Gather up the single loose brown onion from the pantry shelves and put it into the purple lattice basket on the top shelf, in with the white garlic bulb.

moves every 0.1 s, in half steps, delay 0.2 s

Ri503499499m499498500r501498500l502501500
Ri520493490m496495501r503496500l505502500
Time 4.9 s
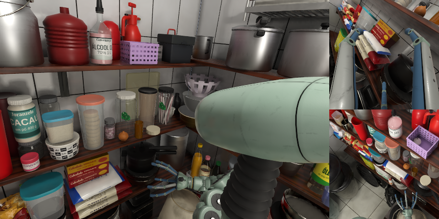C522 R497687447402507518519522596182t500400692i595469692m559581692r441581692l405469692e588642403

Rm487482506r503495500l505502500
Ri515495492m487482505r504494501l507502501
Rm487482504r505493501l508503501
Rm487482503r505493501l508503501
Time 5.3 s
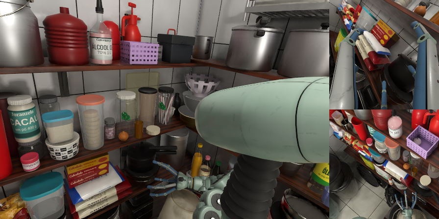C522 R497687447402507518519522596173t500400691i613463683m550569695r445576692l411471692e589642403

Rm487482502r504494500l507502500
Rm487482501r504494500l506502500
Rm487482499r504495499l506502499
Rm487482498r504495499l506502499
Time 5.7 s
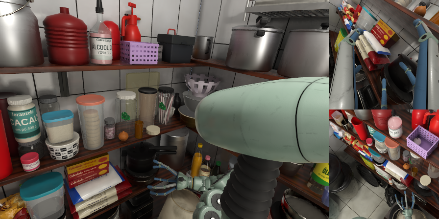C522 R496687447402507518519522596147t500400692i616462681m533545699r451567693l421474693e589642403

Rm487482497r504494499l507502499
Rm487482496
Rt500499500m487483494l503501500
Rt500498500m488483493
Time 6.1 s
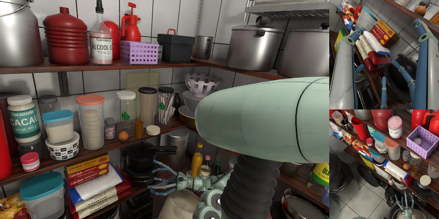C522 R496687447402507518519522596122t500400692i616462681m516522697r457560692l430477692e589642403

R499500498501498498500t500500501m494492497
R497496490510492491500t500499500m494492496
R494494483521486484500t500497499m494492496
R488490478531480475500t500496499
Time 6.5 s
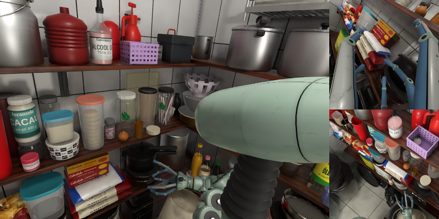C522 R496688446402508517518521596107t500399692i616462681m503504690r457559691l431478692e588642403

R485488475538476470500m495493495
R482486472541472467500t500497499m495493495
R480486470543470466500t500497499m495493495
R476484471543470466500m495493495
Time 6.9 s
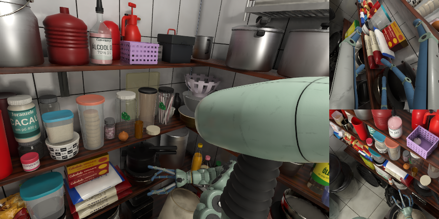C522 R494686441403523506505496600111t500395691i616462681m496495684r457559691l431478692e585632403

R475484474544470464500m495493495
R471486475544470464500m495493495
R469486477544470464500m495493494
R467486476542470464500m495494494
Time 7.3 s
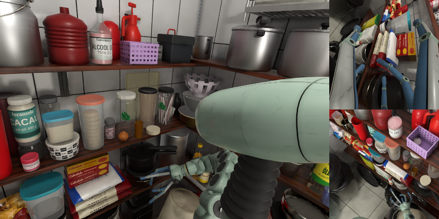C522 R490685435412547497479467592120t500392690i616462681m489486678r457559691l431478692e575616401

R466484480543472466500m495494494
R464486480543470466500t500499500m496494494
R462486483544470464500m497496495
R461488485544470464500m498498496
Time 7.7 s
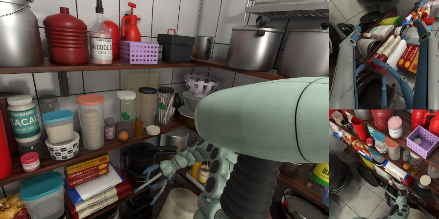C522 R484683430427569498451450571127t500391690i616462681m483477670r457559691l431478692e560600394

R459486484545472466500m499498497
R457490486545472466500m499498497e397458430
R455490485543470466500m499499497
R454492489542472464500m499499497
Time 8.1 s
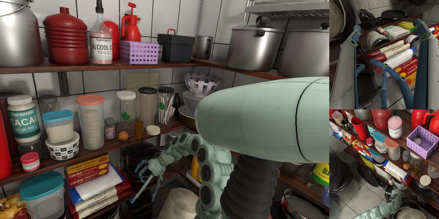C522 R477682428447584509425448540131t500390690i616462681m481474665r457559691l431478692e541588383

R457492493539474467500m499499497
R461492494536476472500m499499497
R468492498529480478500m499499497
R477496498523486484500t500500499m499499497
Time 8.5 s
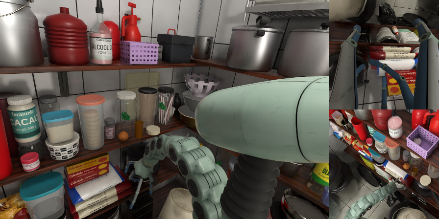C522 R469680426465590526408461510132t500390690i616462681m480472661r457559691l431478692e520583368

R481498499516490490500m499499497
Rm499499497
Rm499499497
R500500500500500500500t500499500m500499497
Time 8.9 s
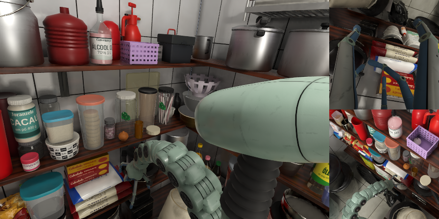C522 R464680427471589536404471495133t500391689i616462681m479471657r457559691l431478692e510584359

Rm500499497
Rm500500497
R500498500m500500497
R500490500m500499497e498492499
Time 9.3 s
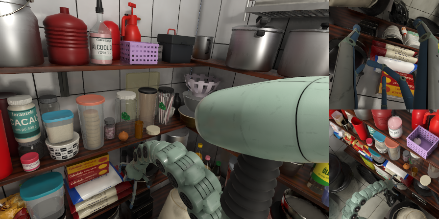C522 R464680427472589537404471495135t500389689i616462681m478470653r457559691l431478692e509584358

R500480500m499499496e498482499
R500470500m499499496e498470501
R500464500m499499497e498462501
R500454500m500499497e500456500
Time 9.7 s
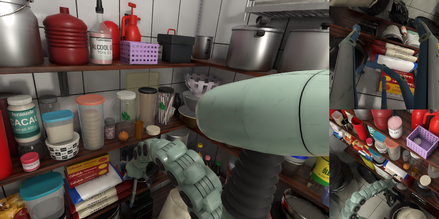C522 R464677427471589537404471495135t500389689i616462681m477469648r457559691l431478692e509582358

R500446500m500500497e501452498
R500448500m500500497e501452498
R500452500m500500497e500454500
R500458500m500499496e500456500
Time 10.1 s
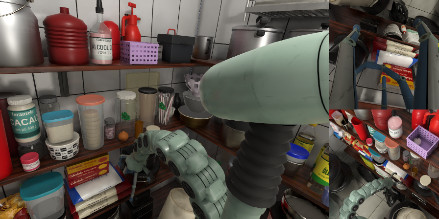C522 R464666427471588537404471495136t500389689i616462681m477468644r457559691l431478692e509573357

R502456499e500456500
R502456499m500499496e500456500
R500458500e500456500
R500458500m500500497e499456502
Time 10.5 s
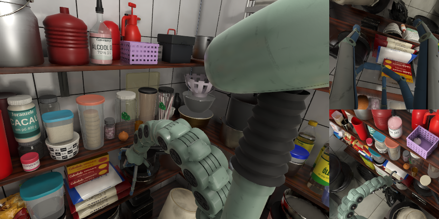C522 R464657427471589537404471495136t500389689i616462681m476468640r457559691l431478692e509564357

R500456500m500500497e500456500
R500456500m500500497e500456500
R500458500m500500497e500456500
R500456500m500500497e500456500
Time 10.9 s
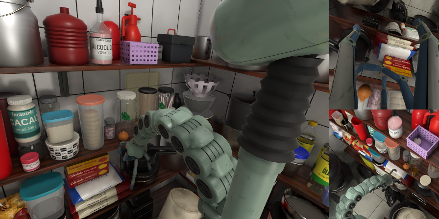C522 R464647427471589537404471495137t500389689i616462681m476467636r457559691l431478692e509554357

R500458500m500500497e500458500
R500458500m500500497e500458500
R500458500m500500497e500456500
R500454500m500500497e500454500
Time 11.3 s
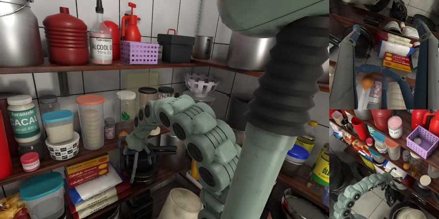C522 R464639427471589537404471495137t500389689i616462681m476467632r457559691l431478692e509545357

R500454500m500500497e500454500
R500454500m500500497e500454500
R500456500m500500497e500456500
R500456500m500500497e500456500
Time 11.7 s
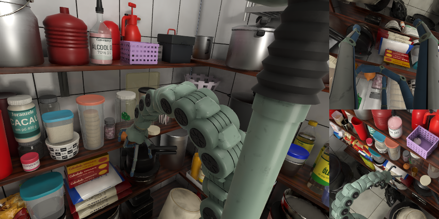C522 R464629427471589537404471495137t500389689i616462681m476467628r457559691l431478692e509536357

R500460500m500500497e500458500
R500466500m500500497e499460502
R500474500m500500497e497466503
R500482500m500500497e499478502
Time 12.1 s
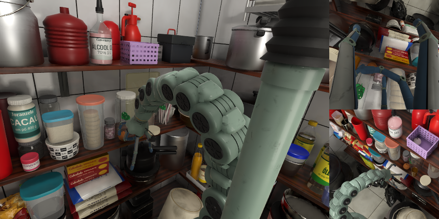C522 R464620427471589537404471495137t500389689i616462681m476467624r457559691l431478692e509527357

Rm500500497e500492500
Rm500501497
Rm500501497
Rm501501497
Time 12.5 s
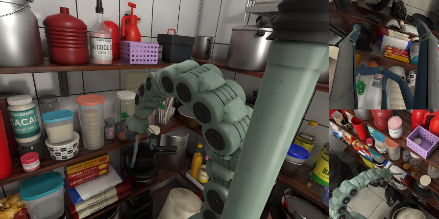C522 R465618427472589536404471495136t500389689i616462681m476467620r457559691l431478692e509522358

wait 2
R494502510501500498500m500500499
R488508526
R481516544503498497500
R479524553503498495500
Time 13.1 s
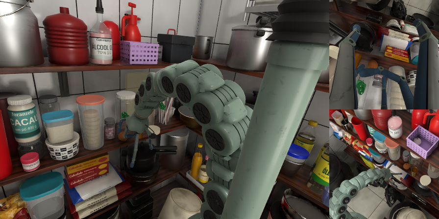C522 R464618427472589537404472495136t500389689i616462681m477469616r457559691l431478692e508522358

R478530557505498495500
R474534558505496497500
R475538556503498497500
R478538549503498497500
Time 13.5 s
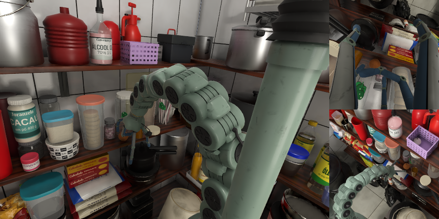C522 R460622438475589538403476493136t500389689i616462681m477469616r457559691l431478692e502527367

R483536538
R486534526
R489526521502500501500
R493522514
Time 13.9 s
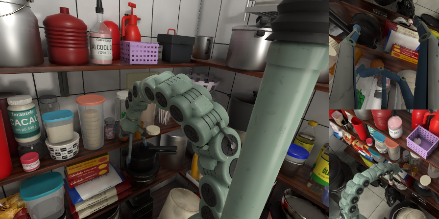C522 R455630448477589539403478491136t500389689i616462681m477469616r457559691l431478692e496535377

R496514507
hold
hold
hold
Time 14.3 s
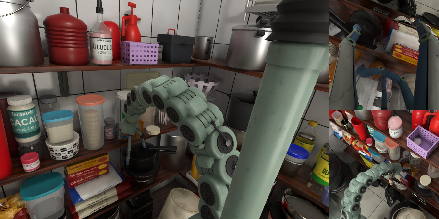C522 R453635451476589540403478491136t500389689i616462681m477469616r457559691l431478692e494538381

Rr502498500l502501500
R500500500r506492501l510503501
Rr506492501
Rr506492500l510503500
Rr506492500l510503500
